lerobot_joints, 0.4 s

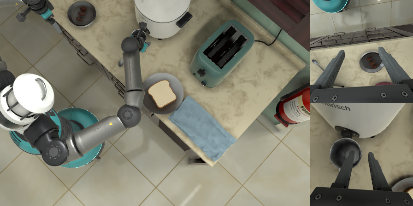R joints 96 22 -91 75 -101 68 41, 590 -30 888, 46 17 -87, 26 -96 -5, 32. L joints 123 66 -96 110 -68 108 -133, 334 266 989, 0 0 -100, 0 100 0, 80. Torso joints 102. Camera 239 -454 2188, 14 14 -98, 72 -69 1
{"right_j1.pos": 95.9, "right_j2.pos": 22.4, "right_j3.pos": -91.3, "right_j4.pos": 74.7, "right_j5.pos": -101.4, "right_j6.pos": 67.7, "right_j7.pos": 41.1, "right_grip.pos": 40, "left_j1.pos": 123.3, "left_j2.pos": 65.6, "left_j3.pos": -95.6, "left_j4.pos": 109.9, "left_j5.pos": -68.0, "left_j6.pos": 108.3, "left_j7.pos": -132.8, "left_grip.pos": 100, "t1.pos": 102.3}

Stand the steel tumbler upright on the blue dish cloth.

{"right_j1.pos": 95.8, "right_j2.pos": 22.4, "right_j3.pos": -91.3, "right_j4.pos": 74.6, "right_j5.pos": -101.4, "right_j6.pos": 67.6, "right_j7.pos": 41.0, "right_grip.pos": 0, "left_j1.pos": 123.3, "left_j2.pos": 65.6, "left_j3.pos": -95.6, "left_j4.pos": 110.0, "left_j5.pos": -68.0, "left_j6.pos": 108.3, "left_j7.pos": -132.8, "left_grip.pos": 100, "t1.pos": 102.3}
